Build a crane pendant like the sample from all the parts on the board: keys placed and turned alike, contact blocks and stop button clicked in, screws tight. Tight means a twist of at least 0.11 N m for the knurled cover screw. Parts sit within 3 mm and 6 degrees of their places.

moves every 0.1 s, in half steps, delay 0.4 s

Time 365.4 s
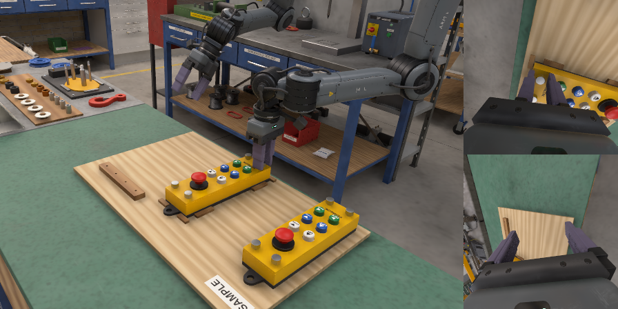C527 R468600543454585474548549573094e544550632 L525622477500600500434500425026e610561485

L460482544500470500500
L460494544500470500500
L472504532500478500500
L488514516
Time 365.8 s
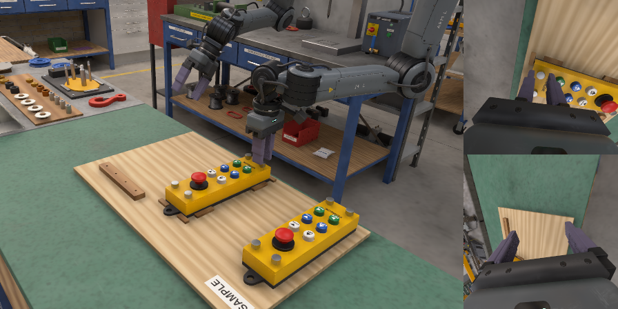C527 R468600543454585474548549573094e544550632 L524617478500600500436500423026e609561489

L494520506500496500500
L497524501
L499524502500500500474
L503514499
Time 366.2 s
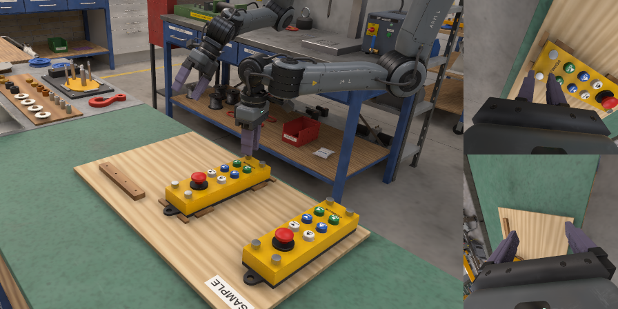C527 R468600543454585474548549573094e544550632 L517617486500600500452500412026e604560488

L501504498
hold
hold
hold
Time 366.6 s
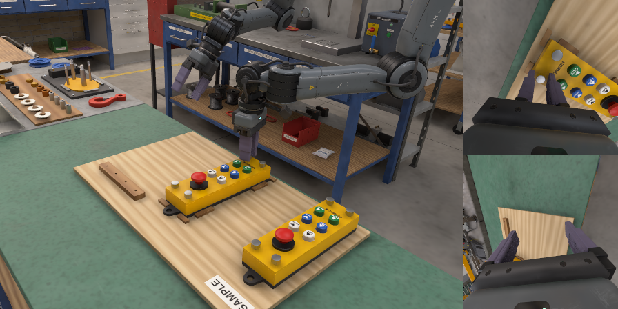C527 R468600543454585474548549573094e544550632 L516622487500600500453500412026e603560485

L498500499500508500500
L498500499500550500500
L498500499500594500500e476494490
L500500500500614500500
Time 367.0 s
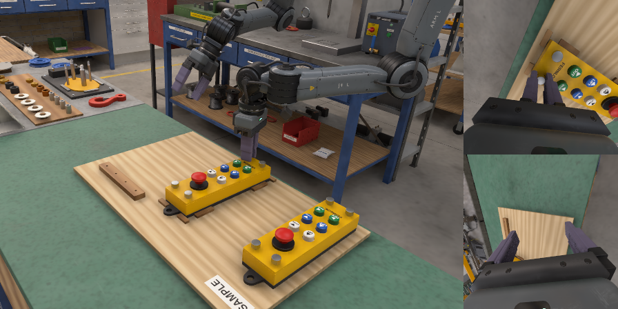C527 R468600543454585474548549573094e544550632 L516622487500600500453500412016e603560485

L501500498500618500500
L499500497500618500500
L498500499500616500500e485496491
L498500499500604500500e497500498
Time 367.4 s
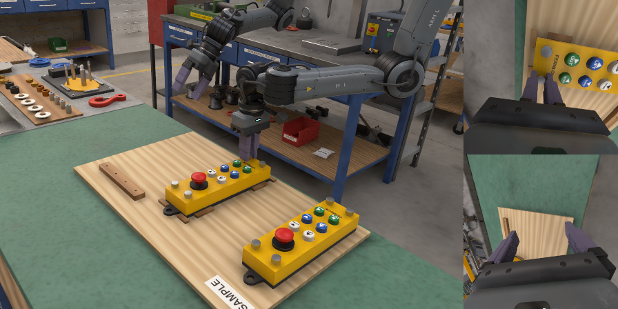C527 R468600543454585474548549573094e544550632 L516622487500600500417500444017e601559484

L500500500500590500500e499500497
L500500500500566500500e501500498
L500500500500540500500
L502500501500520500500
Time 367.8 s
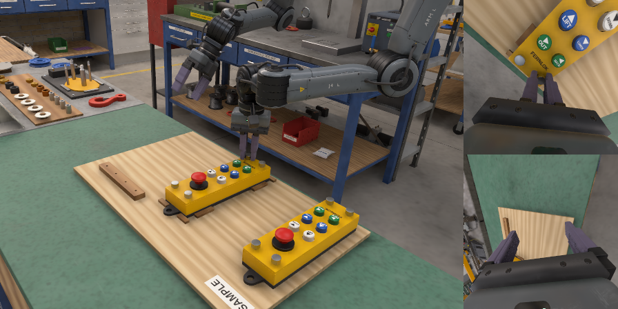C527 R468600543454585474548549573094e544550632 L516622487500600500404500527017e596558481

hold
hold
L500500500500500500510
hold
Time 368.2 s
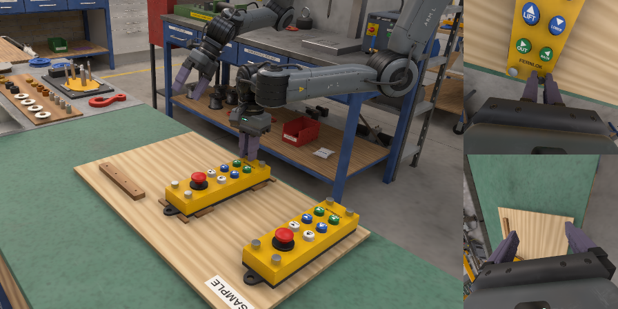C527 R468600543454585474548549573094e544550632 L516622487500600500424500565017e595558481

hold
hold
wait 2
L500498500
L500482500e508504530
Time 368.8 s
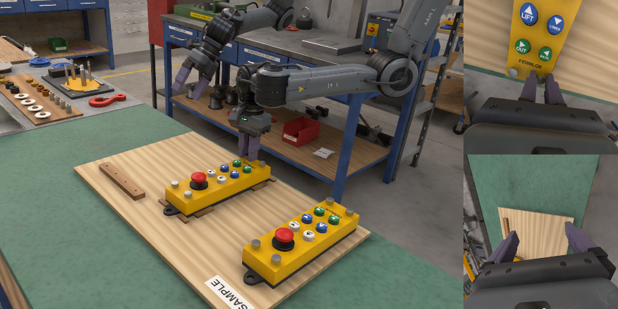C527 R468600543454585474548549573094e544550632 L516622487500600500425500566026e595558481

L500466496501498503540e517506550
L509462468509486517540
L518462434516474532540
L525466406521462543540e595512493
L526466397524456549540e601506490
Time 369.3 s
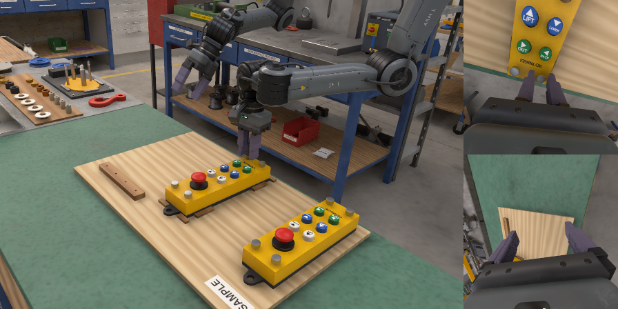C527 R468600543454585474548549573094e544550632 L516619486500600500424500566026e596558483

L528462389511452541540e598500484
L531460384494450526529e595494473
L531460388481452517500
L531462397475454511500
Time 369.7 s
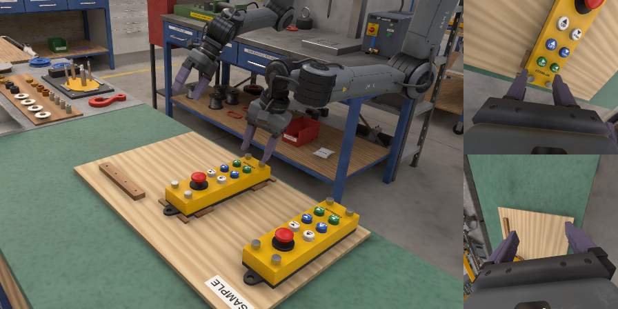C527 R468600543454585474548549573094e544550632 L520611471473596510415471545058e610561488

L527474416477464507500
L520486438483474506500
L512494463490486506500
L505500487
